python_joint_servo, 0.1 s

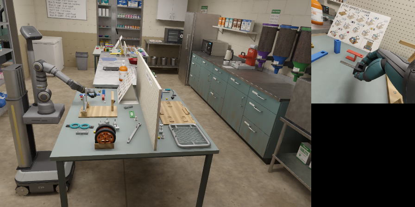R joints -7 -8 -23 131 72 35 -63, 459 27 65, 15 51 -85, 98 0 18, 24, tips 13 20 105, 18 57 105, 4 57 106. Torso joints 417. Base. Camera 659 -1951 831, 18 91 -38, 98 -16 8
arm.servo_j([-0.127, -0.137, -0.399, 2.280, 1.256, 0.618, -1.100])
arm.gripper.move(0.024)
arm.move_thumb(0.013, 0.020, 0.105)
arm.move_index(0.018, 0.057, 0.105)
arm.move_middle(0.004, 0.057, 0.106)
torso.move(0.417)
base.move(0.000, 0.000, 0.000)

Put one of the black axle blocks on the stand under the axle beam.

arm.servo_j([-0.083, -0.241, -0.330, 2.142, 0.947, 0.692, -0.723])
arm.gripper.move(0.009)
arm.move_thumb(0.014, 0.035, 0.101)
arm.move_index(0.018, 0.048, 0.103)
arm.move_middle(0.003, 0.050, 0.104)
